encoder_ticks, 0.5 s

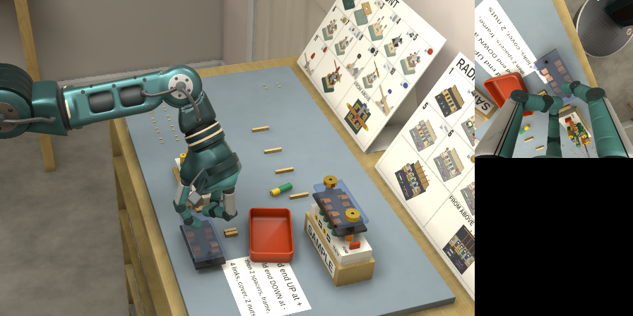R joints 33 19 79 -32 -75 -124, 424 -284 924, -1 3 -100, -6 100 3, 17, tips 0 7 132, 19 11 153, -19 11 153. Torso joints 835. Base. Camera -174 -954 1737, 56 57 -61, 72 -69 2
2421,2261,2944,1689,1192,637,17,0,7,132,19,11,153,-19,11,153,835,0,0,2048

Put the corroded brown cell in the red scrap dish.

2422,2287,2976,1754,1048,746,29,0,28,109,17,10,152,-18,10,152,835,0,0,2048
